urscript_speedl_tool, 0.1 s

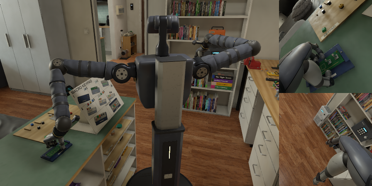R 458 425 1522, 0 100 0, -14 0 99, 96, tips 15 -12 123, 21 106 124, 4 106 125, -13 107 122, -28 104 102. L -453 702 846, 0 100 -1, 89 0 -46, 23, tips 19 -20 107, 18 -71 108, 6 -45 63, -10 -43 56, -22 -42 51. Base. Camera 714, -1 41 91, 100 2 0

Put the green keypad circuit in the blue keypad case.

speedl(in_tool([0.000, 0.000, 0.000, 0.00, 0.00, 0.00]), a=5) # right
rq_move(0) # right
set_thumb([0.000, 0.000, 0.000]) # right
set_index([0.000, 0.000, 0.000]) # right
set_middle([0.000, 0.000, 0.000]) # right
set_ring([0.000, 0.000, 0.000]) # right
set_little([0.000, 0.000, 0.000]) # right
speedl(in_tool([0.004, -0.009, -0.123, 0.00, 0.00, 0.09]), a=5) # left
rq_move(178) # left
set_thumb([-0.020, 0.072, 0.020]) # left
set_index([-0.010, -0.083, 0.011]) # left
set_middle([0.000, 0.010, 0.040]) # left
set_ring([0.001, 0.012, 0.021]) # left
set_little([0.000, 0.000, 0.000]) # left
set_base([0.000, 0.000, 0.00])
